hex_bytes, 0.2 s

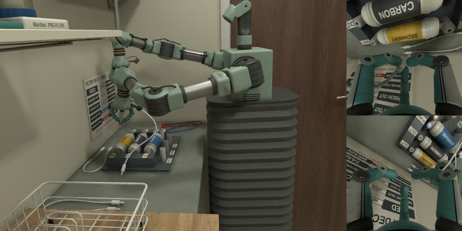R -276 237 1500, 0 100 0, -5 0 -100, 32, tips 0 -25 133, 21 12 133, -21 12 133. L -275 390 1332, -23 94 26, 9 29 -95, 12, tips 0 13 131, 13 -6 131, -12 -6 131. Base. Camera 552, -2 27 96, 100 6 0

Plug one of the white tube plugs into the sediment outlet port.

800800800800800800C538008008008008008008008008008AA65E8B991F805716FFF800800800800800800800800800800800800
